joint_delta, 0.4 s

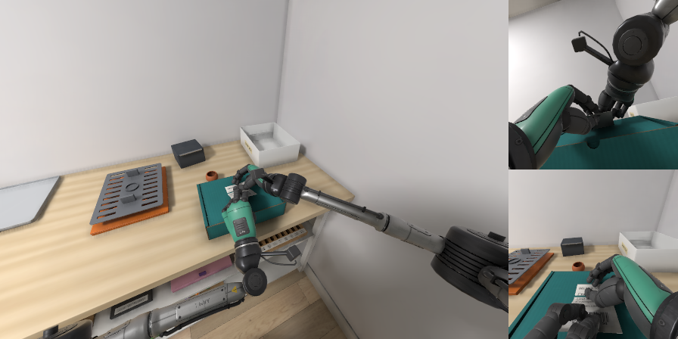R joints 58 42 -68 103 27 -30 84, 582 2 80, 19 68 -71, 96 1 27, 9, tips 17 35 124, 23 60 125, 7 59 125, -10 40 66, -21 39 59. L joints 37 18 -77 101 -73 -84 111, 508 -23 96, 94 -7 -33, -33 -31 -89, 0, tips 14 -43 123, 23 -53 125, 5 -56 122, -10 -43 56, -22 -42 51. Torso joints 235. Base. Head -6 30. Camera 149 -9 480, 79 -9 -61, -10 -99 1

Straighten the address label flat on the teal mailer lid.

R499498497496501500499493t498503499i500498499m500498500r500500498l500500498 L502502504507504502494501t500503500i500497500m500497500r500500500l500500500 B500500500 E500500
